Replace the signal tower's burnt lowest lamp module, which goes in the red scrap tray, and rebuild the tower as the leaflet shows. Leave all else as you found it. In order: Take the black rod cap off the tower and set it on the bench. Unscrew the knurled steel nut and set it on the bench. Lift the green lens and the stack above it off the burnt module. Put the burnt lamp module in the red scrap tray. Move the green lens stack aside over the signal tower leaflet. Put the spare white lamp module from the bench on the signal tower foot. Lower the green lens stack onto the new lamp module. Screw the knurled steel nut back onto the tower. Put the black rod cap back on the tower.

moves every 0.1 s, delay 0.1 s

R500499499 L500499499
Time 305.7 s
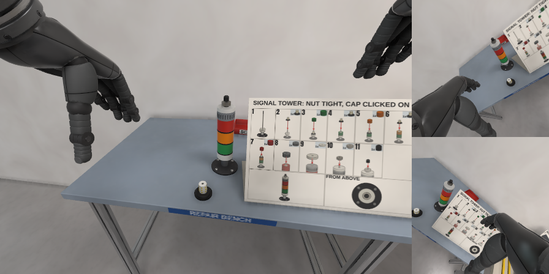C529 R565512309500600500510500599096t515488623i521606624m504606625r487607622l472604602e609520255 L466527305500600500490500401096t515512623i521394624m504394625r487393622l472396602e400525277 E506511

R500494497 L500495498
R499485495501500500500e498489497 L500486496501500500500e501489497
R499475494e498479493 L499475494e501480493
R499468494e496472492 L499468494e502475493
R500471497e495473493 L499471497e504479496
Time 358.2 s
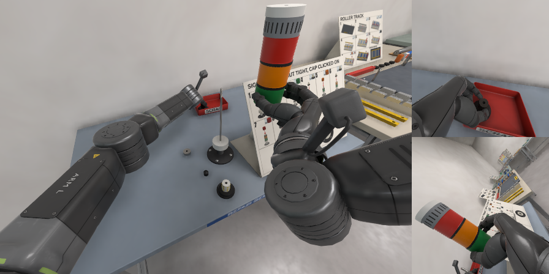C542 R533543327462500592592500538048t514516624i523579625m505579625r490543556l478541551e590505263 L491605428550571550571499430017t515475624i515430625m506456564r490458557l478459552e450565315 E513531

L486464465500510500500m500500506r500501503l500501503
L492476456499516500500t500501500m500500506r500500502l500500502
L497487452499520500500m500500504r500500502l500500502
L499490452500521500500r500500502
L500492452500522500500m500500501r500500502e455496482
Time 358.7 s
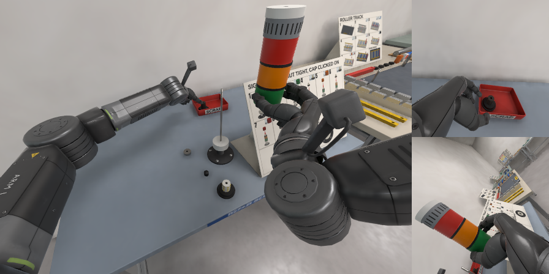C542 R533543327461500592592500539048t514516624i523579625m505579625r490543556l478541551e591505263 L487592411558571541557500418025t515481624i515425625m506456573r490460562l478460557e421559311 E513531

L501492452500522500500m500500501r500500502l501500501e460494481
L501492452499522500500r500500502l501500501e465494481
L502491452499522499500e468496481
L501491453500522499500l500500501e471496481
L502492453500522500500
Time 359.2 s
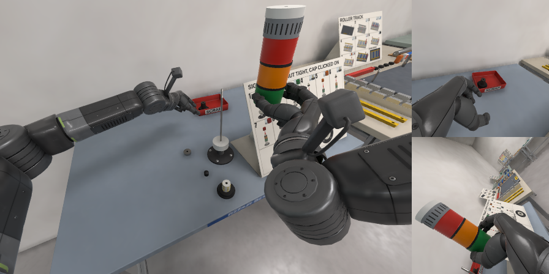C542 R533543328461500592592500539048t514516624i523579625m505579625r490543556l478541551e591505263 L487588387568571518526500403026t515481624i515425625m506456574r490460565l479461559e401557302 E513531

L502491453500523500500
L502491453500522500500
L502492454500522499500
L503493454500522500500
L506496458499522500500
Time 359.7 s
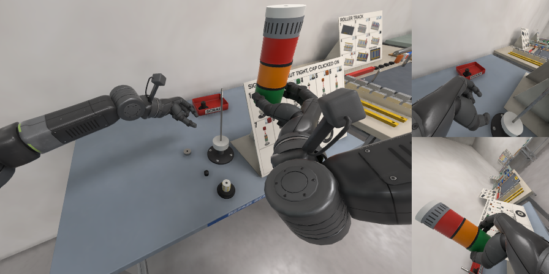C542 R533543328462500592592500538048t514516624i523579625m505579625r490543556l478541551e591505263 L487585364570571493490500400026t515481624i515425625m506456574r490460566l478461559e390556293 E513531

L509498460499522500500
L512501465500522499500
L514504468500522499500e503505503
L517507471500522500500
L519510473500521500500
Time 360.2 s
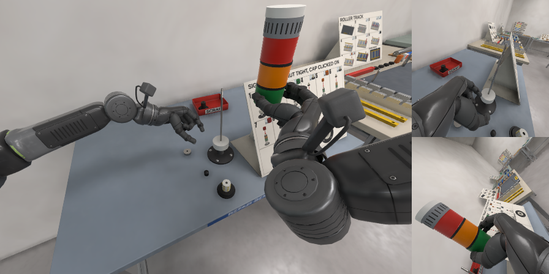C542 R533543328462501592592500538048t514516624i523579625m505579625r490543556l478541551e591505263 L491585345563571469456500410026t515481624i515425625m506456574r490460566l478461559e388558291 E513531

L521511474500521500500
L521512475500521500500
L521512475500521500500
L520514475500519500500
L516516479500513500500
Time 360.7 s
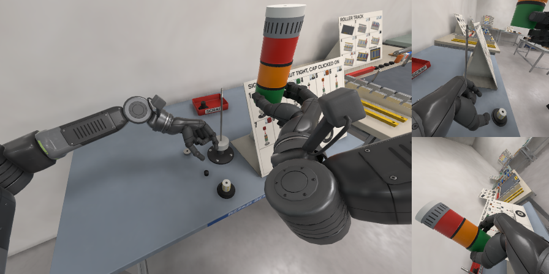C542 R533543328462501592592500538048t514516624i523579625m505579625r490543556l478541551e591505263 L500591332548571448427500432026t515481624i515425625m506456574r490460566l478461559e394563297 E513531

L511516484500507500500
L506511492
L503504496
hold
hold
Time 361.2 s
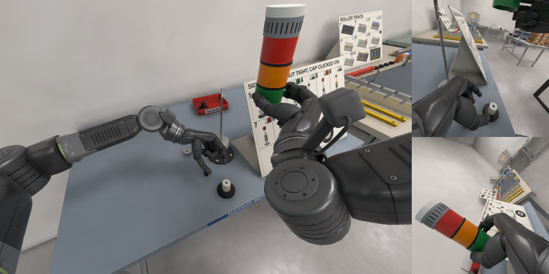C542 R533543328462500592592500538048t514516624i523579625m505579625r490543556l478541551e591505263 L505598325541571443419500441026t515481624i515425625m506456574r490460566l478461559e398567299 E513531

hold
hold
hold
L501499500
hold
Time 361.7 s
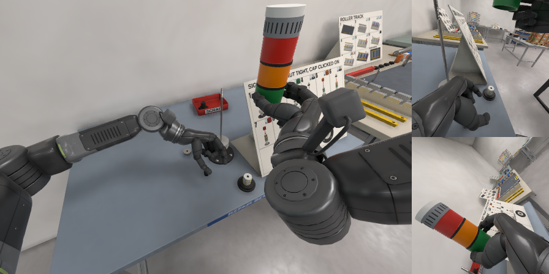C542 R533543328462500592592500538048t514516624i523579625m505579625r490543556l478541551e591505263 L505598325541571443419500441026t515481624i515425625m506456574r490460566l478461559e398567299 E513531

hold
hold
L503499498500498500500
L505500498500495500500t500495500i500505500m500500499
L509501498500490500500t500498500i500502500m499500500
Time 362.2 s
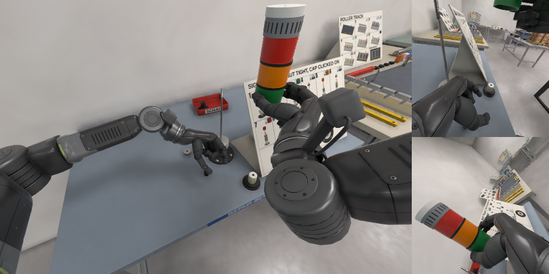C542 R533543328462500592592500538048t514516624i523579625m505579625r490543556l478541551e591505263 L506598325542571443420500440026t515481624i515425625m506456574r490460566l478461559e398567299 E513531

L513501498500485500500t500496500i500504500m500500499e498489500
L517501497500482501500t501490498i501510498m500500498r500500498l501500498
L518501497500481501500t500498500i500503500m500500501r500501500l501500500
L518502497500481500500t500503500i500498500r500500501
L518502496500481500500i499494501m500500502
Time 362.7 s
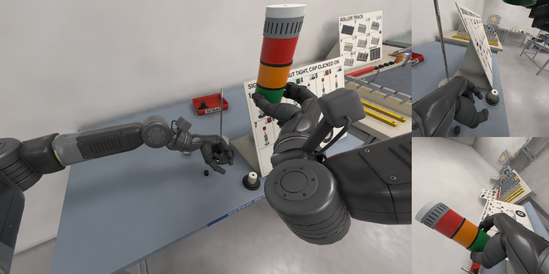C542 R533543328462500592592500538048t514516624i523579625m505579625r490543556l478541551e591505263 L513599326555571456438499421014t515474623i516432625m506457573r490460565l479461559e398562299 E513531

L518501495500481500500t500504501
L519502496500482500500t500499500i500501500
L521504497501482500500t500495500i500504500m500500499r500500499
L523507496501483499500t500498500i500502500m500500499r500500499
L523511495501488499500t500495499i500505499
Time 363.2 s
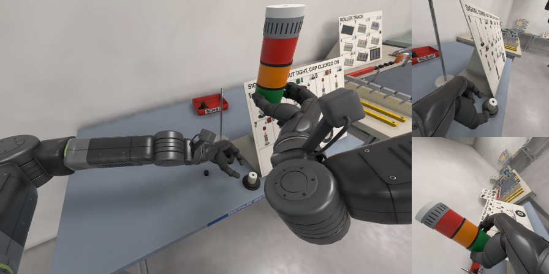C542 R533543328462500592592500538048t514516624i523579625m505579625r490543556l478541551e591505263 L522601325565571475465499407017t515476624i515430625m506457574r490460566l479461559e403563303 E513531

L521516494t500501500i500499500m500500501r500500501e521519508
L517516494m500500501e518513506
L513513495
L507507497
Lt500498500i500502500
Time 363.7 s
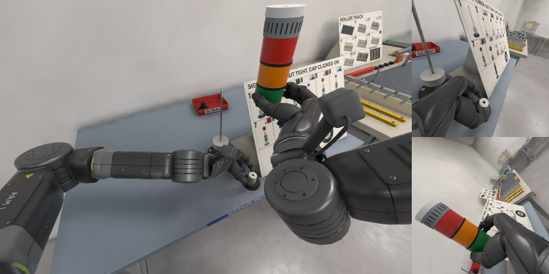C542 R533543328462500592592500538048t514516624i523579625m505579625r490543556l478541551e591505263 L531608323568571480471500404018t515476624i515430625m506457574r490460567l479461559e412572306 E513531

Lt500493500i500508500
Lt500489500i500511500
Lt500490500i500511500
Lt500497499i500504498m500500499r500500499
Lt501491497i502510496m500500497r500500497l500500498
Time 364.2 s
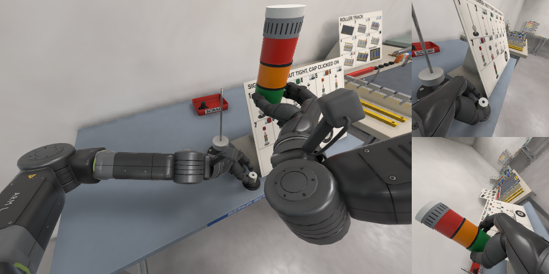C542 R533543328462500592592500538048t514516624i523579625m505579625r490543556l478541551e591505263 L531608323568571480472500404009t515470625i515436627m506457574r490460567l479461559e413573306 E513531

Lt502485494i503515493
Li503514495m500500497r500500497l500500497
Lt501483495i502516495m500500497r500500497
Lm500500497r500500497l501500498
Lm500500497r500500497l501499498
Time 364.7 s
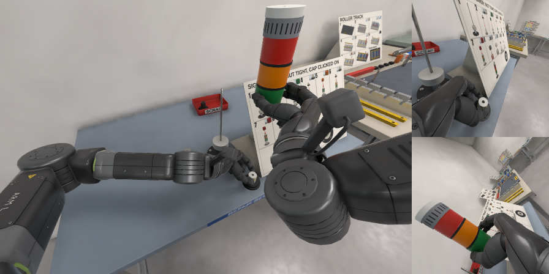C542 R533543328462500592592500538048t514516624i523579625m505579625r490543556l478541551e591505263 L531609323568571480472500404008t515469624i516437625m506456570r490460562l479460556e413573306 E513531

Lt503485496m500500497r500500497l501499498
L500495499
L500488499m500500497r500499497l500500498
L496475500500499500500
L488463503t502484495m500500497l500500498
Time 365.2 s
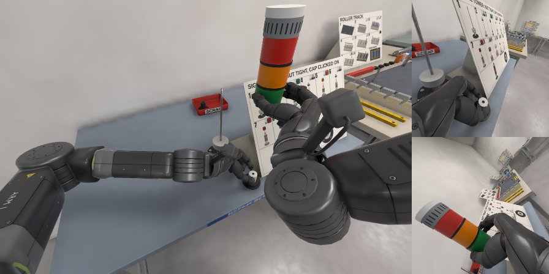C542 R533543328462500592592500538048t514516624i523579625m505579625r490543556l478541551e591505263 L531606323568571480472500404008t515469624i515437625m507456566r490459558l479460553e413572306 E513531

L476457507500498500500e478469494
L465459510500498500500m500499498r499499499l500499499e467469486
L459462512500497500500e464472481
L458462513500497500500
L462459514500497500500r500499499l500499499
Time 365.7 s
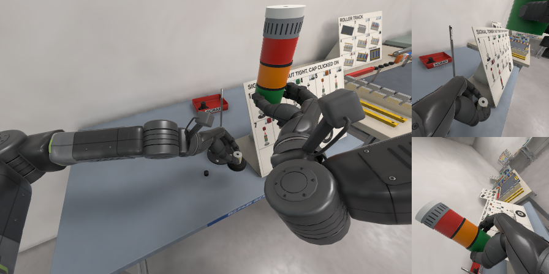C542 R533543328461500592592500539048t514516624i523579625m505579625r490543556l478541551e591505263 L517587328569571483476500403008t515469624i515437625m507455563r490458557l478459552e401560302 E513531

L469454514500497500500
L478450514500497500500
L486446514500498500500e496478495
L492444514500498501500e504476501
L495443514500498501500e508477504
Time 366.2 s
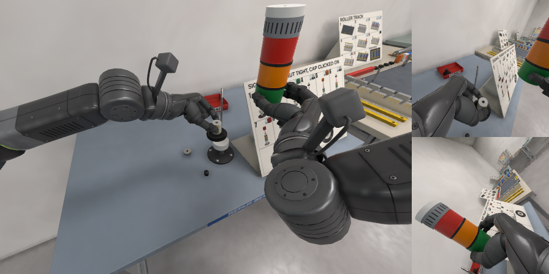C542 R533543328462500592592500538048t514516624i523579625m505579625r490543556l478541551e591505263 L504564335570570486480500402008t515469624i515437625m507455563r490458556l478458551e392550295 E513531

L497443514500497500500e511476505
L497443514
L502448519500498500500
L510459527500498500500
Rt506545483i498475494 L517479531
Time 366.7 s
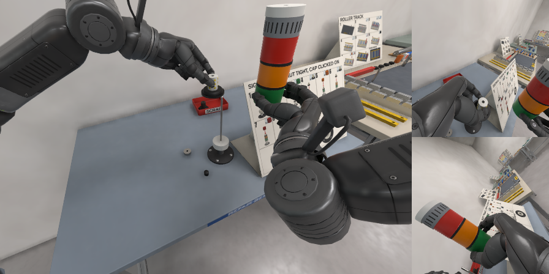C542 R533542328462500592592500538048t514516624i523579625m505579625r490543556l478541551e591505263 L503538344570571488484499401008t515469624i515437625m507455563r490458556l478458551e397538297 E513531

L518499528
L513513518
L506518508
L502513501
L500507498
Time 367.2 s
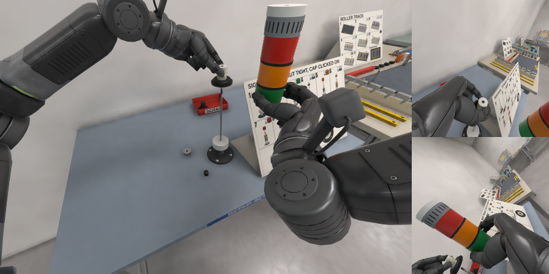C542 R533543327462501592592500538048t515516624i523579625m505579625r490543556l478541551e591505263 L509540354570571488485499401008t515469624i515437625m507455563r490458556l478458551e406537303 E513531

hold
hold
hold
L501500499
L501501499
L501503499
